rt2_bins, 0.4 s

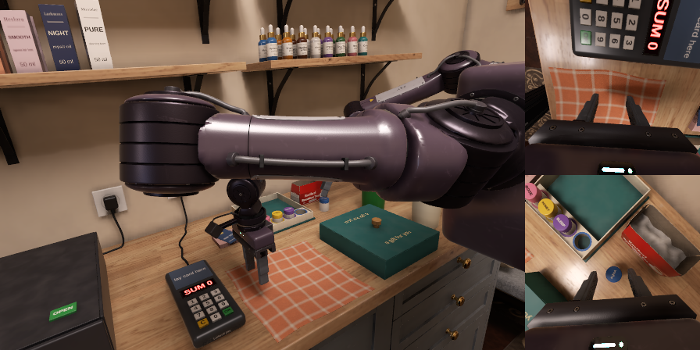R 641 -88 80, 22 26 -94, 77 -64 0, 55. L 405 320 60, 1 -2 -100, 100 2 1, 50. Base. Camera -105 563 478, 83 -45 -32, -50 -86 -8

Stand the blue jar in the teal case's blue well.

0 128 128 128 128 128 128 127 119 138 126 132 129 122 140 128 128 128
